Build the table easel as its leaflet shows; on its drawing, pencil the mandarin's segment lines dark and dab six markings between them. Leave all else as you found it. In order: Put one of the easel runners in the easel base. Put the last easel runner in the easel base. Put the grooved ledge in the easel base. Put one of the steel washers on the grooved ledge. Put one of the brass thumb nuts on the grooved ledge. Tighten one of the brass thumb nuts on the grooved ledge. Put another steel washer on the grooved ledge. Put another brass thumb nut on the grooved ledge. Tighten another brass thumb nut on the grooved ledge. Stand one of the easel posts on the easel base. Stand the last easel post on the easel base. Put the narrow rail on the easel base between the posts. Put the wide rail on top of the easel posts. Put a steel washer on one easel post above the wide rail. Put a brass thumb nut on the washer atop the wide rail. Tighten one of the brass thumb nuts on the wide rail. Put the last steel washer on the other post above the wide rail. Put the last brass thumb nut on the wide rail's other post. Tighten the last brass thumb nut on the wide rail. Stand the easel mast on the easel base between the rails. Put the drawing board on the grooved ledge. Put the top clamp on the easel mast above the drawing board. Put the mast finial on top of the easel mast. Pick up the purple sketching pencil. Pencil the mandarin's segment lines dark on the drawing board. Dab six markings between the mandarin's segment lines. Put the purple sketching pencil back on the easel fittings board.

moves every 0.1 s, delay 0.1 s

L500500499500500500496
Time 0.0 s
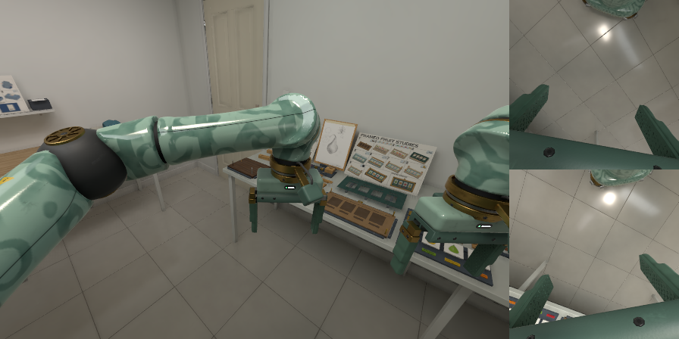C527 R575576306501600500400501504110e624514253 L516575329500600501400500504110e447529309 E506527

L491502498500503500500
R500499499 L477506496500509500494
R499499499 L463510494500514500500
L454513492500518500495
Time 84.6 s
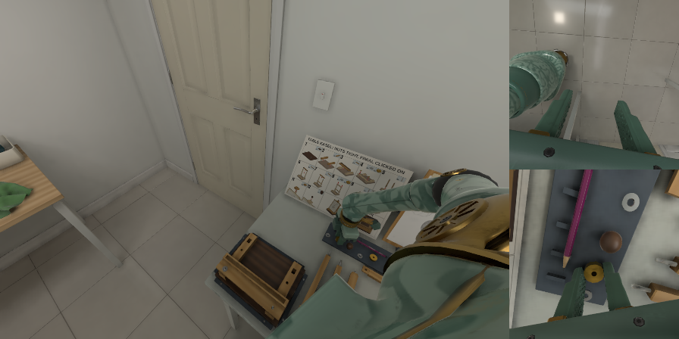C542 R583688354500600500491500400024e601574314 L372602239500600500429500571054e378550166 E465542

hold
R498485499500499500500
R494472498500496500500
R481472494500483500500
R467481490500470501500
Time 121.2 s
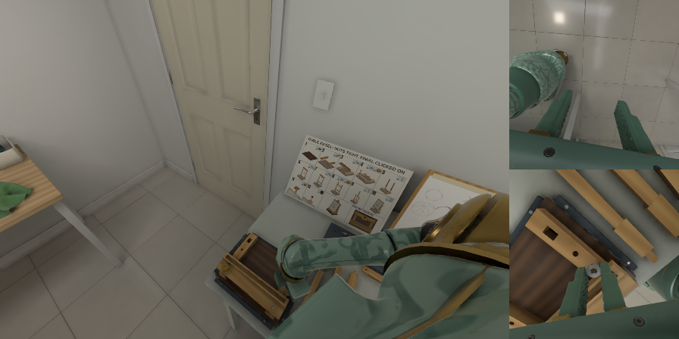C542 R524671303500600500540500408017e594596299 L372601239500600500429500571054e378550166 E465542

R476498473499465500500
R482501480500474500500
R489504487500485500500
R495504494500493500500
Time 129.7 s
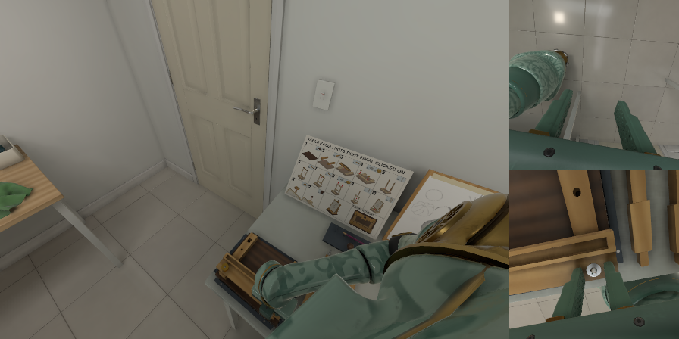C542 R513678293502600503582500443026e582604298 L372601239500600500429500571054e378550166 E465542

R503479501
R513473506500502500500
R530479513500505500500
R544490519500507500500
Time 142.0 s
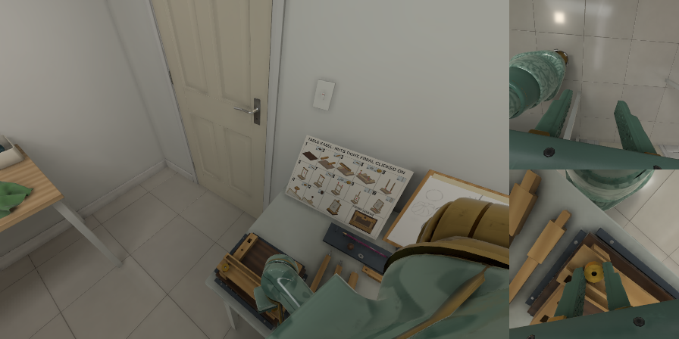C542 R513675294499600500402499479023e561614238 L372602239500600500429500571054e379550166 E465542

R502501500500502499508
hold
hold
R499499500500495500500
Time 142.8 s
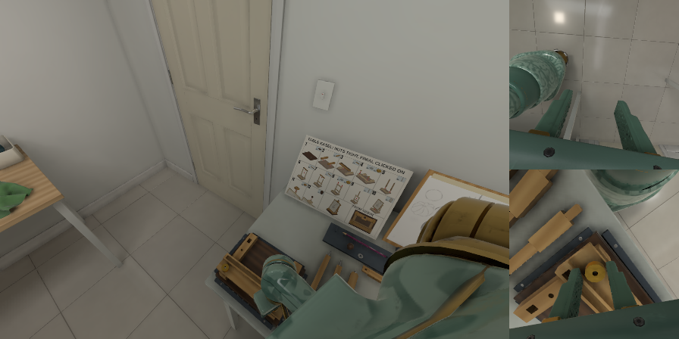C542 R514675294500600500418500443031e566615243 L372601239500600500429500571054e378550166 E465542

R500500500499442501500
R499499500499443501500
R499499501499443500500
R500500500499442500500
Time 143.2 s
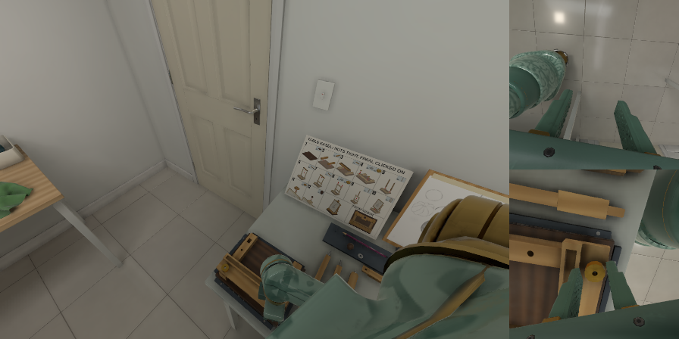C542 R514675294500600501488501401031e578614260 L372601239500600500429500571054e378550166 E465542

R500500500499442500500
R499499500499443500500
R499499500499443500500
R500500500499443500500
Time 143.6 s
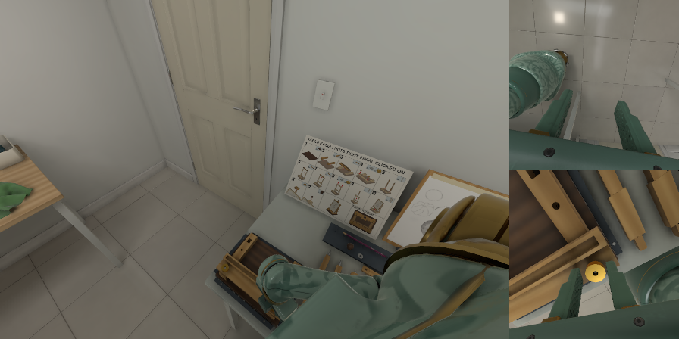C542 R514675294500600501567500426031e584610278 L372601239500600500429500571054e378550166 E465542

R500500500499443500500
R500500500499443500500e501490527
R500499500499442500500
R499499500499442500500
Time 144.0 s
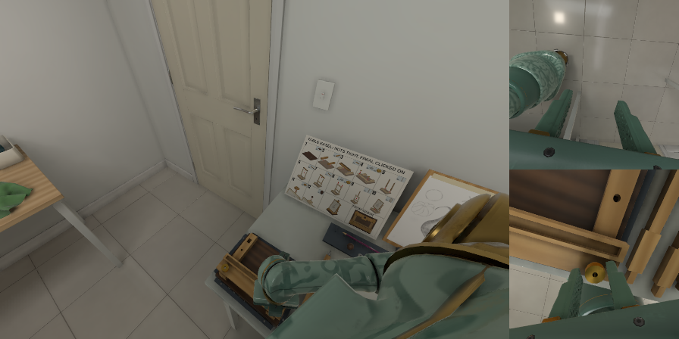C542 R514675294500600501600500501031e585606291 L372601239500600500429500571054e378550166 E465542

R499499500499442500500
R500500499499443500500
R500500499499443500500e497491516
R500500500499443500500
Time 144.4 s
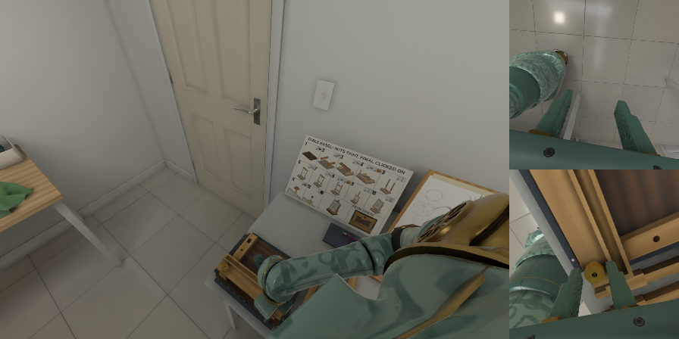C542 R514675294500600501565499576031e584601301 L372601239500600500429500571054e378550166 E465542

R500499500499442500500
R500499500499446500500
R500500500499466501500
R500500500500487500469
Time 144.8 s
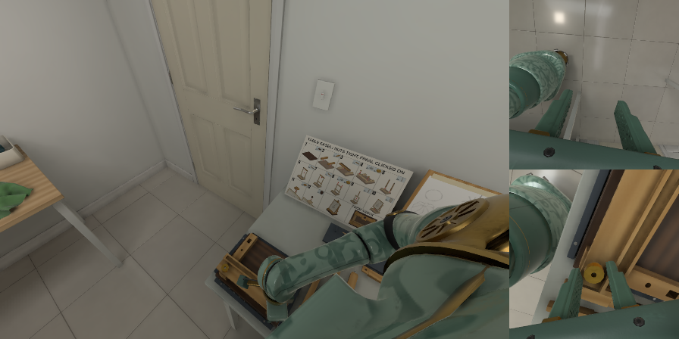C542 R514675294500600500492500600031e582598308 L372602239500600500429500571054e378550166 E465542

R500500500500498500500
R500499501
hold
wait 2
R500499501500524500500
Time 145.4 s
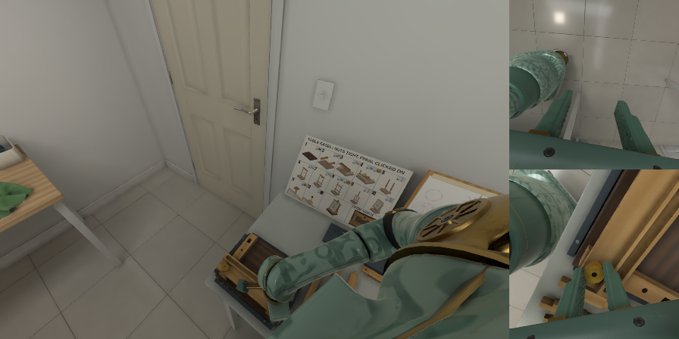C542 R514675294500600500487500599023e581597309 L372602239500600500429500571054e378550166 E465542

R500499501500547500500e506508486
R500499501501556500500
R500499500501556500500
R500499500501556500500
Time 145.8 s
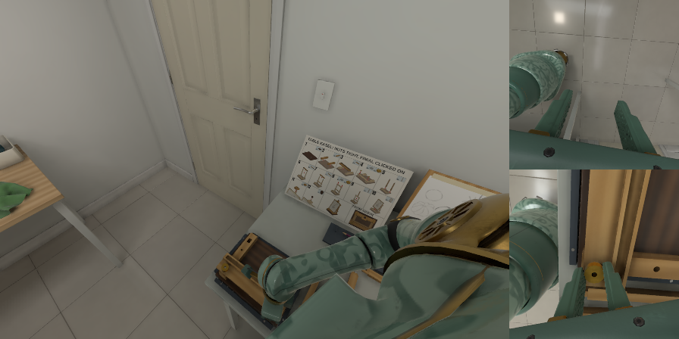C542 R514675294500600500540500592023e583600304 L372601239500600500429500571054e378550166 E465542

R500499500501556500500
R500499500501556500500e504510477
R500499500501557500500
R501499500501557500500
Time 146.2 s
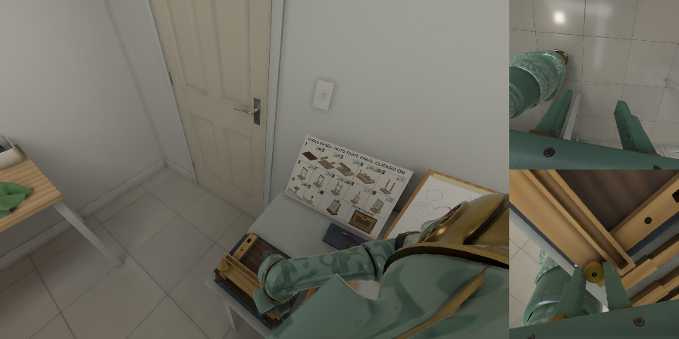C542 R514675294500600500594500533023e585603297 L372601239500600500429500571054e378550166 E465542

R501499500501556500500
R500499500500556500500e499511472
R500499500500556500500
R500500500501556500500
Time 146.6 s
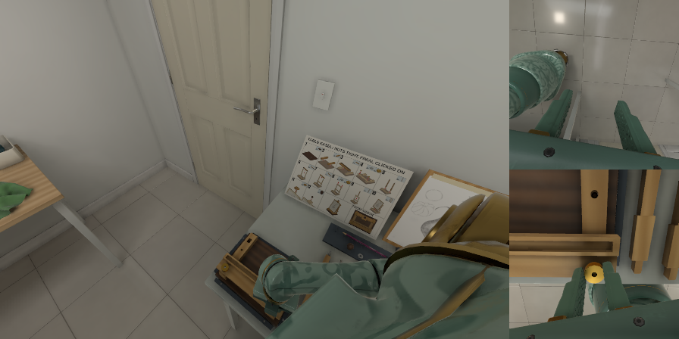C542 R514675294500600500588500453023e585607286 L372602239500600500429500571054e378550166 E465542

R500500500501556500500
R500500500501557500500e490510461
R500500500501557500500
R500500500501556500500
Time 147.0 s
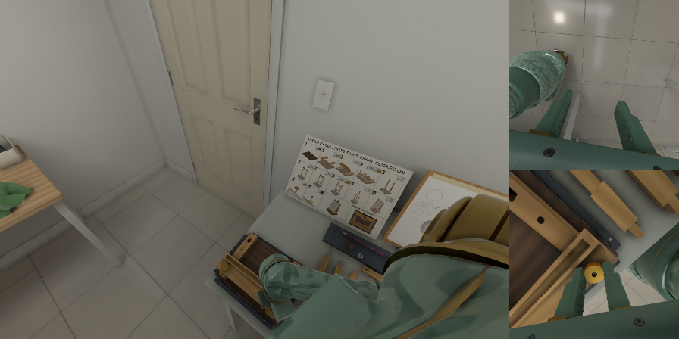C542 R514675294500600500524500403023e583612272 L372601239500600500429500571054e378550166 E465542

R501500500501556500500
R501500500501556500500
R501500500501556499500
R501500500501556499500
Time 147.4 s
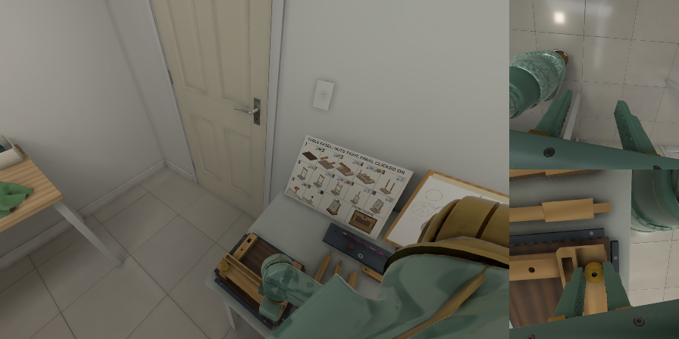C542 R514675294499600499445499417023e575614254 L372602239500600500429500571054e379550166 E465542

R502500501501556499500
R502500500501556499500e472498472
R503500500501552499500e487499488
R503500501500533499500e498500498
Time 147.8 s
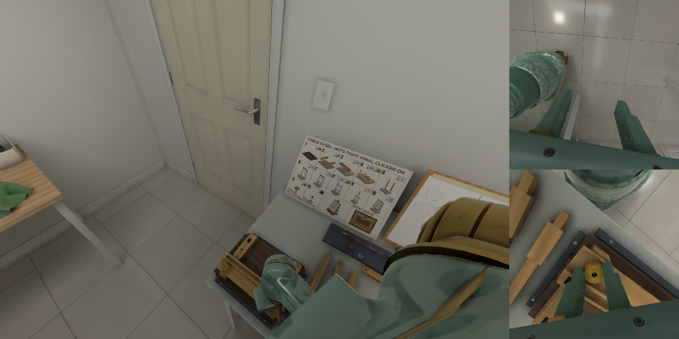C542 R513675294499600500401499484023e562614239 L372602239500600500429500571054e379550167 E465542

R503500501500512499510
R502500501500502499508
hold
hold
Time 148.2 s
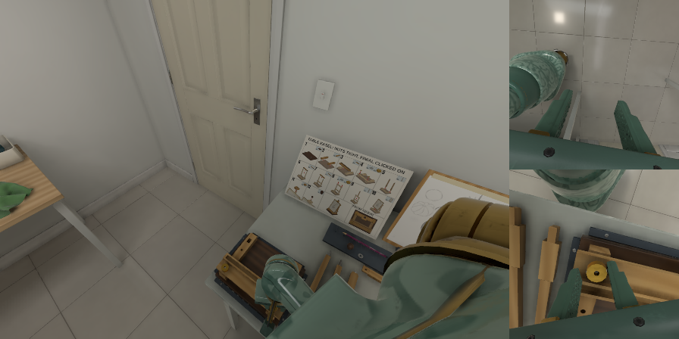C542 R514675294500600500401500515032e561614238 L372601239500600500429500571054e378550166 E465542

R499500500500495500500
R499500500500476500500
R500499501500456500500e529502528
R500499501500446500500
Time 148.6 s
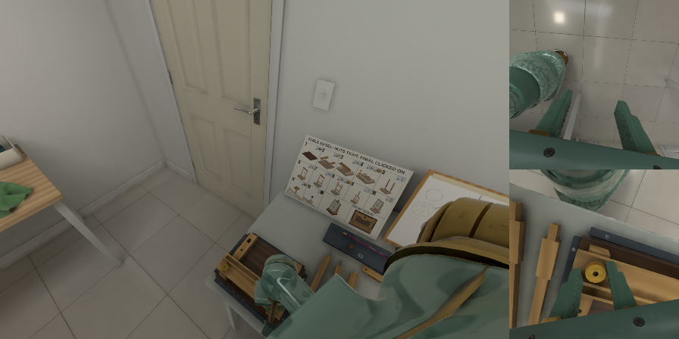C542 R514675294500600500400500500031e564614241 L372601239500600500429500571054e379550167 E465542

R500500500499443500500
R499500500499443500500
R500500500499444500500
R500500500499444500500
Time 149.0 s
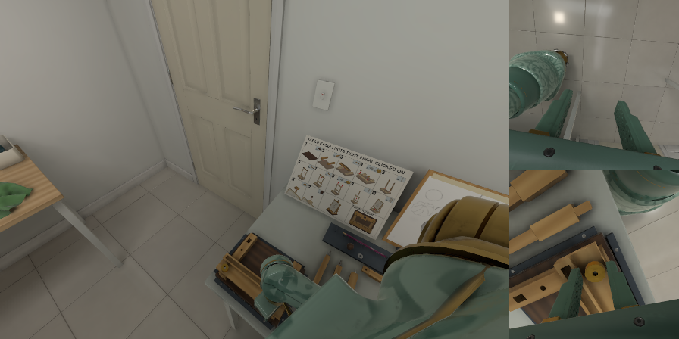C542 R514675294500600500431501428031e576614257 L372602239500600500429500571054e378550166 E465542

R500499500499444500500
R500499500499444500500
R500500500499444500500
R500500500499444500500
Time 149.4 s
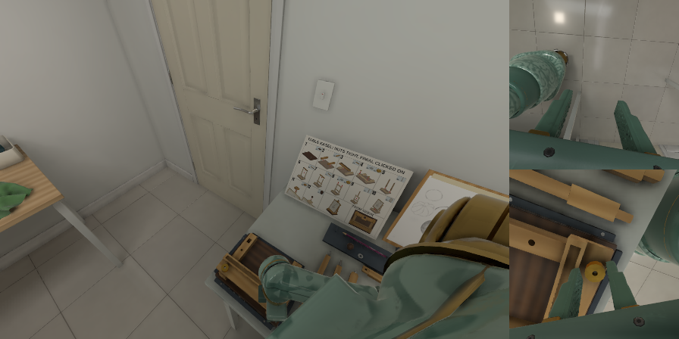C542 R514675294501600501507501400031e583611274 L372602239500600500429500571054e378550166 E465542

R500499500498444500500
R499499500499444500500
R499500500499444500500
R500500500499444500500
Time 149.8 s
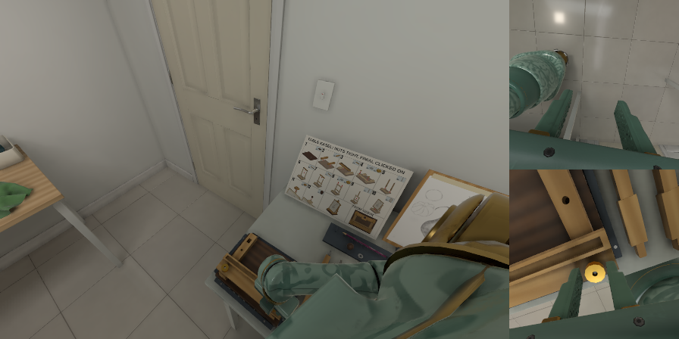C542 R514675294500600501578500437031e585607288 L372602239500600500429500571054e378550166 E465542

R500499500499444500500
R500499500499444500500e498491519
R500500500499443500500
R500500499499444500500
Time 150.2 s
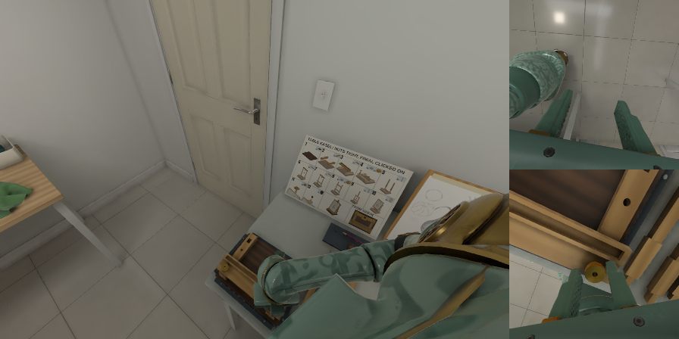C542 R514675294500600501599499515031e584603299 L372602239500600500429500571054e378550166 E465542

R500499500499444500500
R500499500499444500500
R500500500499444501500
R500500499499444501500
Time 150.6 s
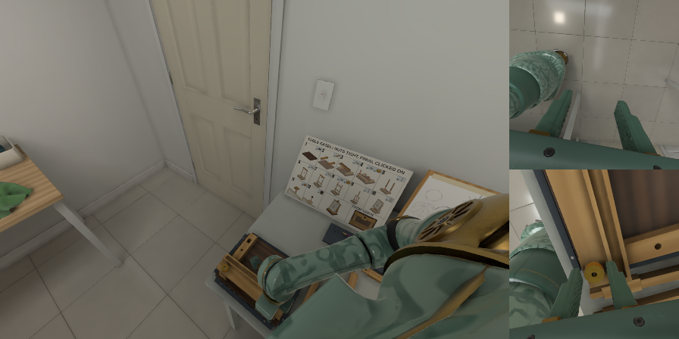C542 R514675294500600500556499583031e582599306 L372602239500600500429500571054e378550166 E465542

R500500500500447500500e496494511
R500499500500466500500
R500499500500488500469
hold
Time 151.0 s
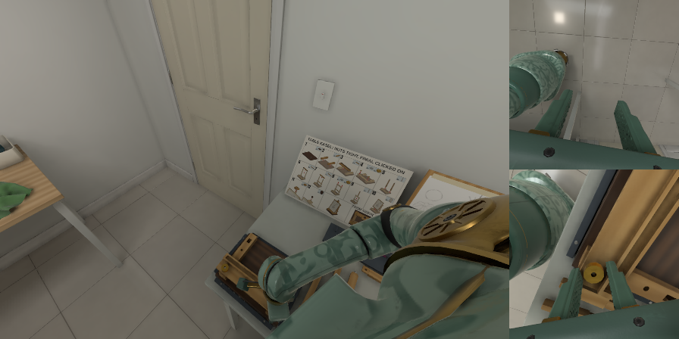C542 R514675294500600500489500599031e581596311 L372602239500600500429500571054e378550166 E465542

hold
R500500500500500500500
hold
hold
R500500500500523500500
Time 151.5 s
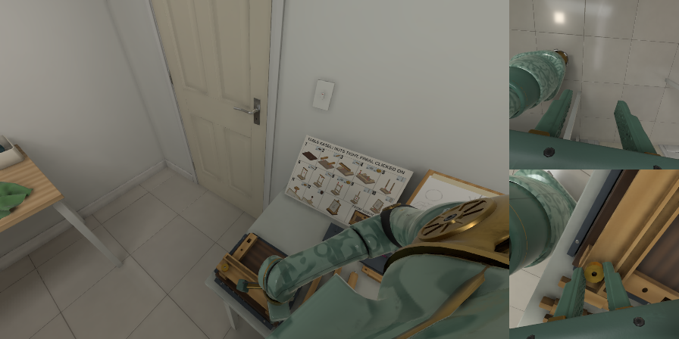C542 R514675294500600500487500599024e581596311 L372602239500600500429500571054e378550166 E465542

R500500500500546500500
R500500500500556500500
R500500500500556500500
R500500500501557500500e506510482
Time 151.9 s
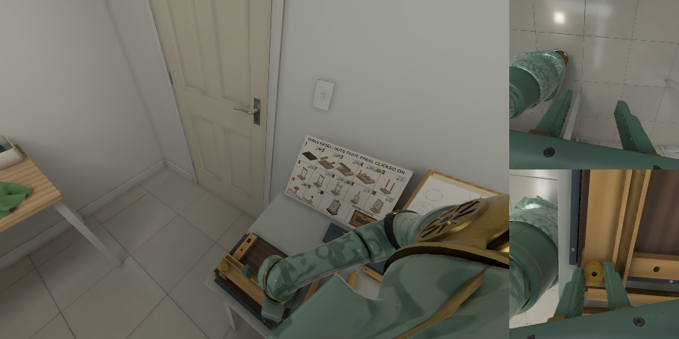C542 R514675294500600500539500592024e582598308 L372602239500600500429500571054e378550166 E465542

R500500500501557500500
R500500500501556500500
R500500500501556500500
R500500500501556500500
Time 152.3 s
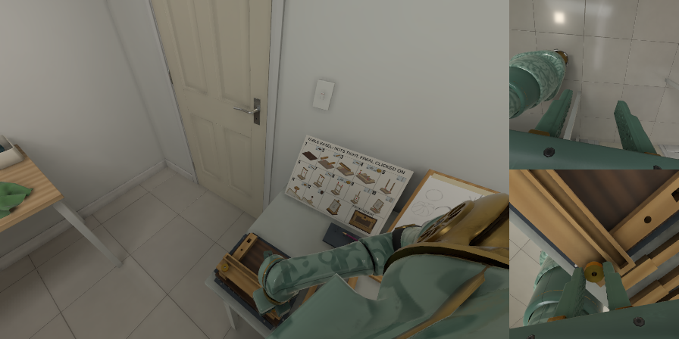C542 R514675294500600500594500533024e584602300 L372601239500600500429500571054e378550166 E465542

R500500500500556500500e502511476
R500500500500556500500
R500500500500557500500
R499500500501557500500
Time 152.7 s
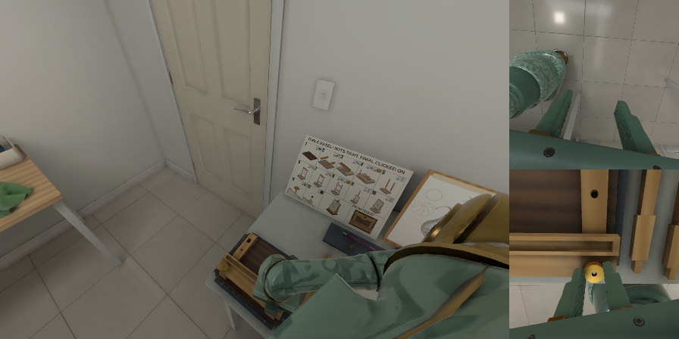C542 R514675294500600500588500453024e586606291 L372601239500600500429500571054e378550166 E465542

R499500500501556500500
R499500500500556500500e495510465
R500500500501556500500
R500500500501556500500
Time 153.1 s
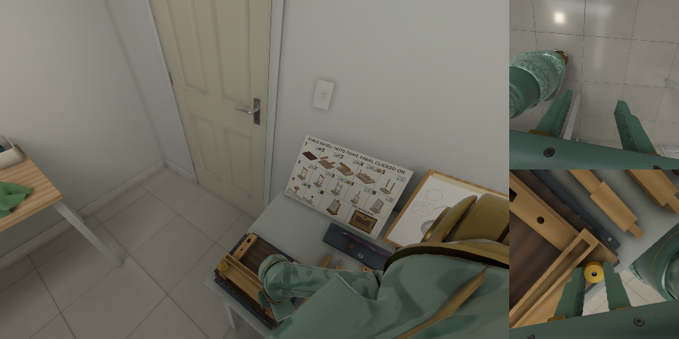C542 R514675294500600500525500403024e584610278 L372601239500600500429500571054e378550166 E465542

R500500501501556500500
R501501501501557500500
R501501501501557500500
R501501501501556500500
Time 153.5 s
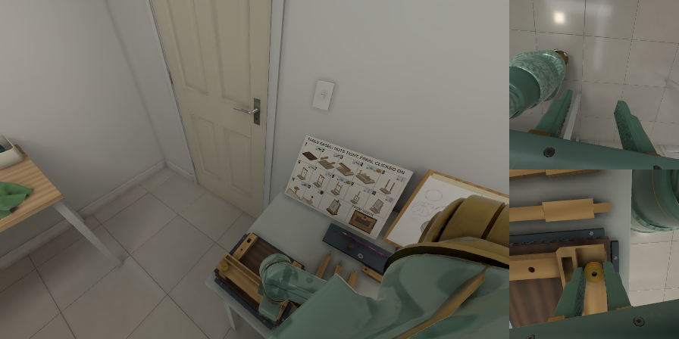C542 R513675294500600499445499417024e579614262 L372602239500600500429500571054e378550167 E465542

R502501501501556499500
R502501501501556499500
R502501501501552499500
R503501500501533499500
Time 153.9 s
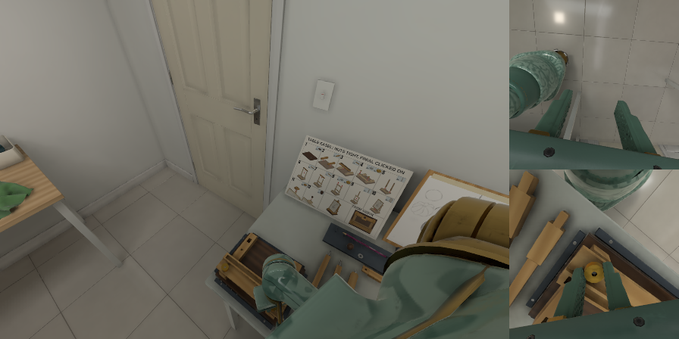C542 R513675294499600499401499484024e568615245 L372602239500600500429500571054e379550167 E465542

R503501500500512499510
R503501501500501499507
hold
hold
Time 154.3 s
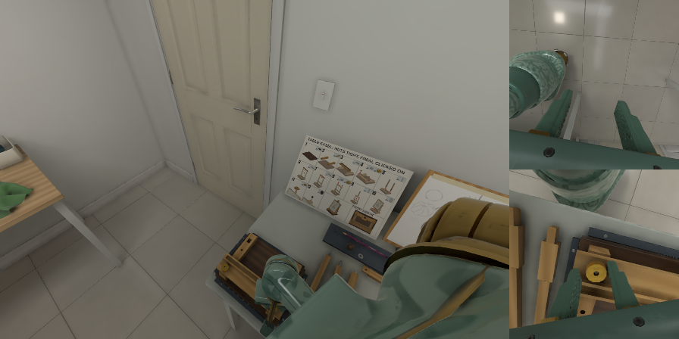C542 R514675294499600500401499514031e562614239 L372602239500600500429500571054e378550166 E465542

R500499500500496499500
R499499500500477500500e516503516
R499500500500456500500
R500500501500445500500
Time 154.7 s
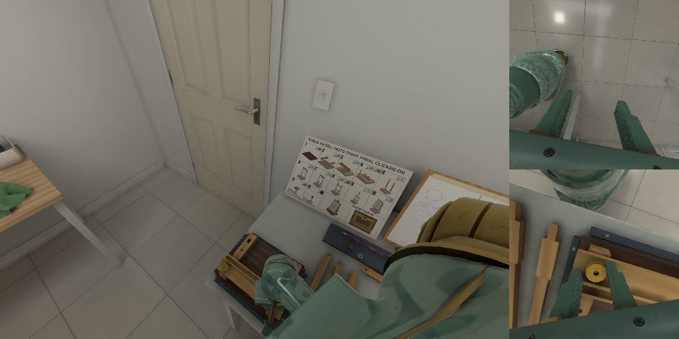C542 R514675294500600500400500501031e565614242 L372602239500600500429500571054e379550167 E465542

R499499500499443500500
R499499500499443500500
R499500500499443500500
R499500500499443500500
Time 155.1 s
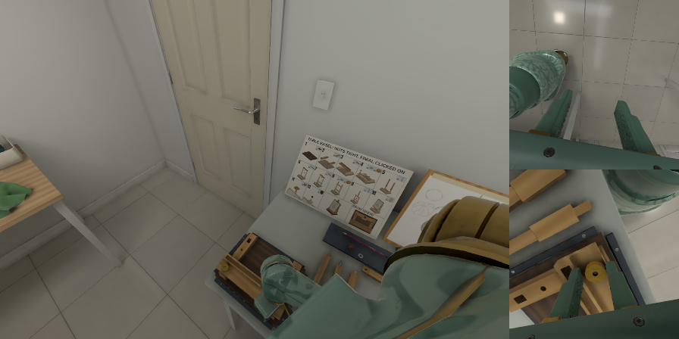C542 R514675294500600501431501428031e577614257 L372601239500600500429500571054e379550166 E465542

R500500500499444500500
R500499500498444500500
R500499500498444500500
R500500500499444500500
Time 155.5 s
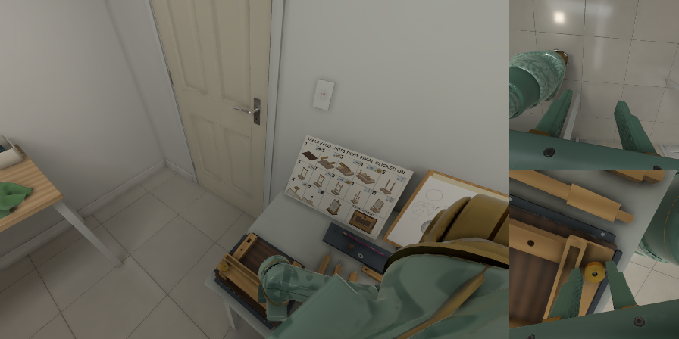C542 R514675294501600500507500400031e583611275 L372601239500600500429500571054e378550166 E465542

R500500500499444500500
R499499500499444500500
R499499500499444501500
R500500500499444501500
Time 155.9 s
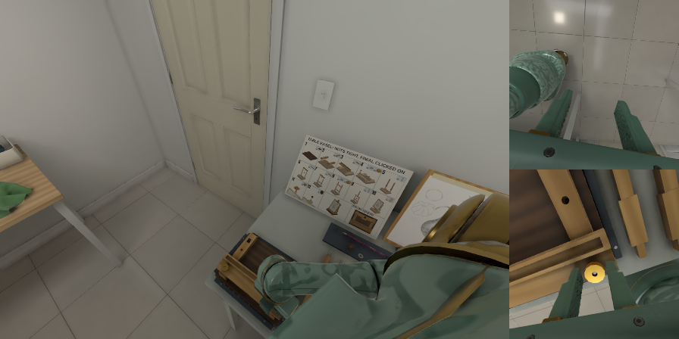C542 R514675294501600500578500438031e585607289 L372601239500600500429500571054e378550166 E465542

R500500500499444500500
R500500500500444500500
R500499499499444500500
R500499500499444500500e497491516
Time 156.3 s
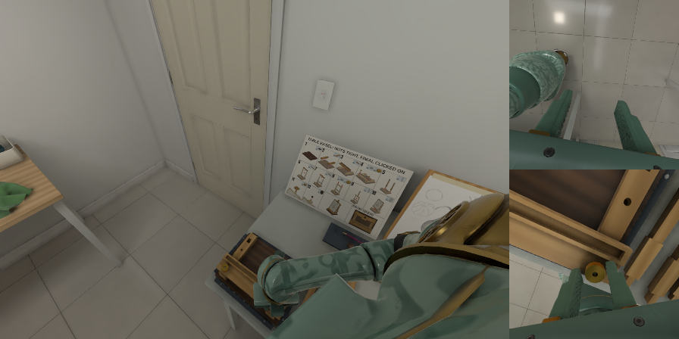C542 R514675294500600501599500515031e584602299 L372601239500600500429500571054e378550166 E465542

R500499500499444500500
R500500500500444500500
R500500500500443500500
R500500500499444500500
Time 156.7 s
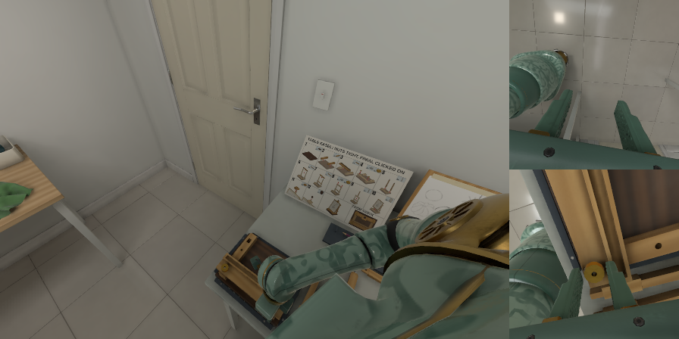C542 R514675294500600501556499583031e582599306 L372602239500600500429500571054e378550166 E465542

R500499500499448500500
R500499500499467500500
R500500499500487500469
R500500499
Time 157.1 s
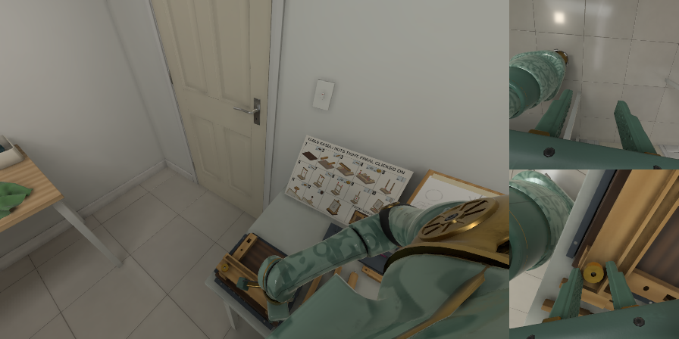C542 R514675294500600500489500599031e580596312 L372602239500600500429500571054e378550166 E465542

hold
hold
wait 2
R500500500500524500500
R500500500500548500500e507508486
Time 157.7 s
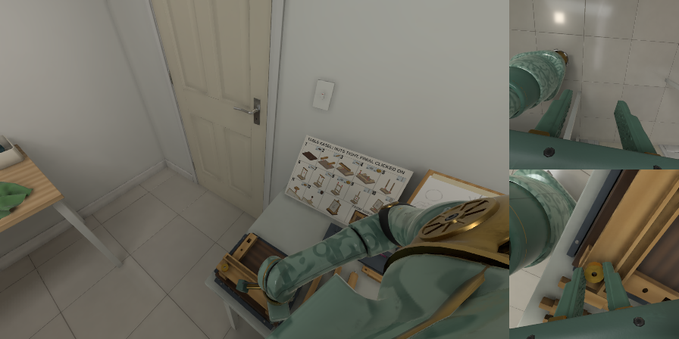C542 R514675294500600500488500599023e580596312 L372602239500600500429500571054e378550166 E465542

R500500500500558501500
R500500500501558500500
R500500500501558500500
R500500500501559500500
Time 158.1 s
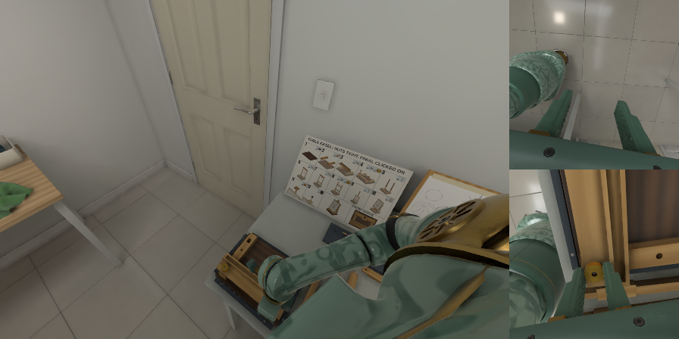C542 R514675294500600500560500580023e582599306 L372602239500600500429500571054e378550166 E465542

R500500500501559500500
R500500500501558500500e505511478
R500500500501558500500
R500500500500559500500
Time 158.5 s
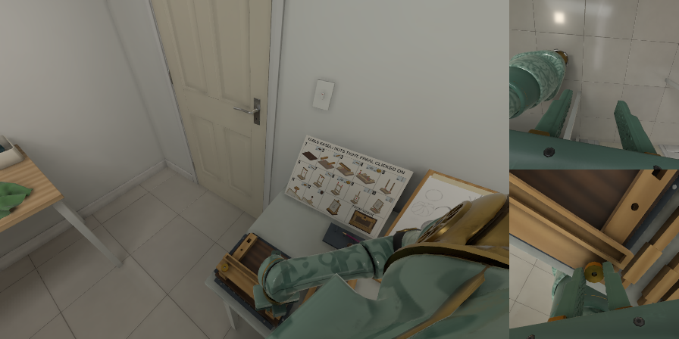C542 R514675294500600500600500507023e584603298 L372601239500600500429500571054e378550166 E465542

R500500500500559500500
R500500500501558500500e500511471
R500500500501558500500
R500500500501558500500
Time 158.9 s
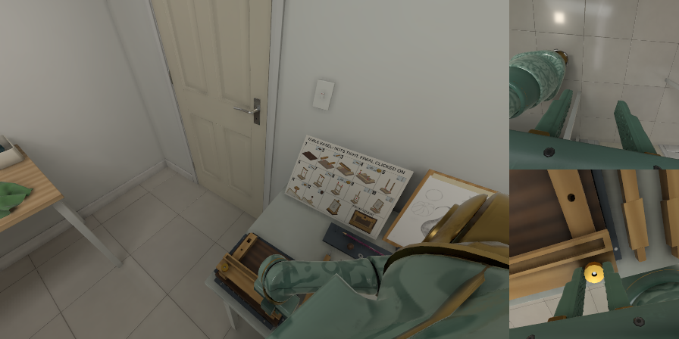C542 R514675294500600500570500429023e585607288 L372601239500600500429500571054e378550166 E465542

R500500500501559500500
R500500500501559500500
R500500500501558500500
R500500501501558500500
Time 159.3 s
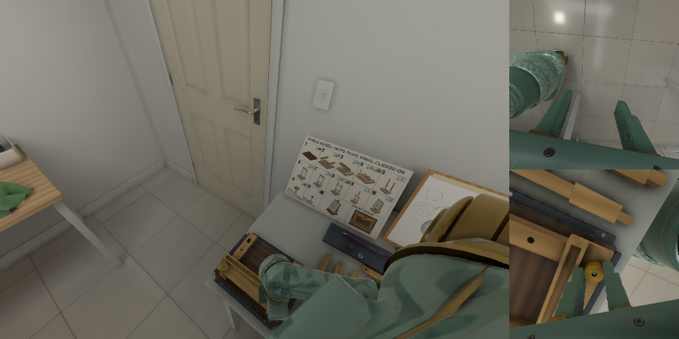C542 R514675294500600499492499400023e583611274 L372601239500600500429500571054e378550166 E465542

R500500501501558500500
R501500501502559500500
R501500501502559499500
R501501501501556499500
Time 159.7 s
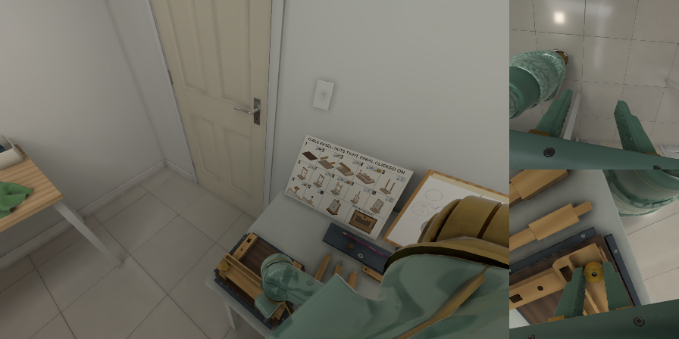C542 R513675294499600499419499441023e576614256 L372601239500600500429500571054e378550167 E465542

R500500500500486500500
hold
hold
hold
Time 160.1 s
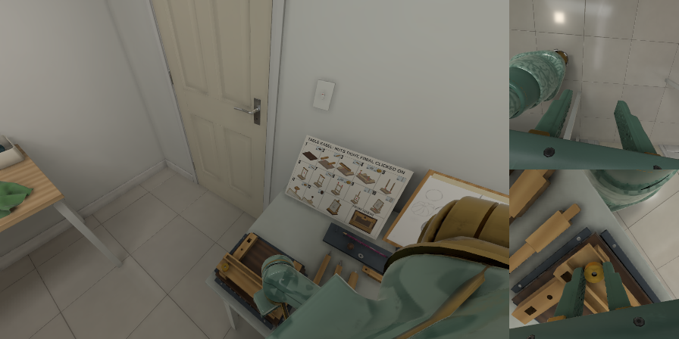C542 R513675294499600500413499450023e574614253 L372601239500600500429500571054e378550166 E465542

R501500500500498500500
R501500500500503500500
R501500500500519500500
R501500500500535500500e484501478
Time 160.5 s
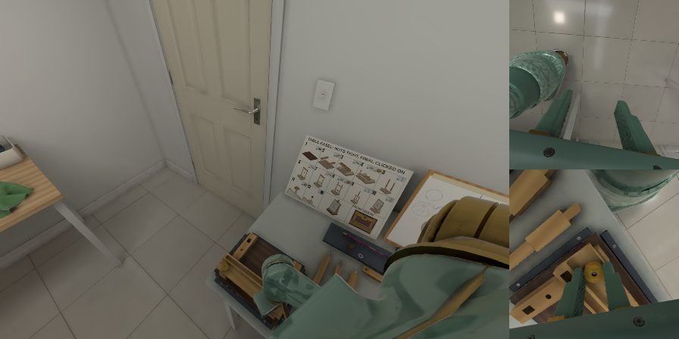C542 R513675294499600500413499451023e574614253 L372601239500600500429500571054e379550166 E465542

R501500500501543500500
R501500500501539500500
R502500500500524500500
R502500500500508500512
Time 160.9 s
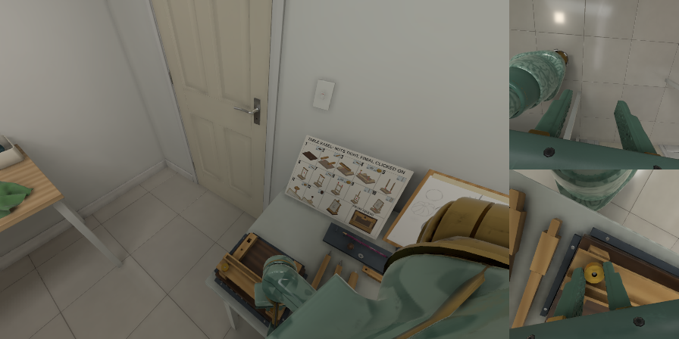C542 R513675294499600500400499501024e567614243 L372601239500600500429500571054e379550167 E465542

R502500501500501499500
hold
hold
R499495499
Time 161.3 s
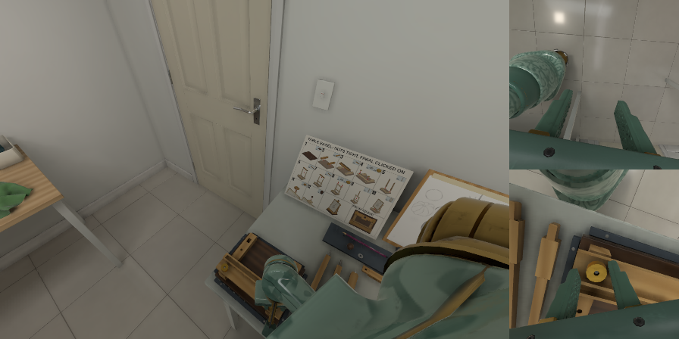C542 R514675294499600500400499508036e565614241 L372601239500600500429500571054e378550166 E465542

R501483500500498501500
R504476500499492502500
R508482501497479503500e515499509
R512492501495467504500e528499522
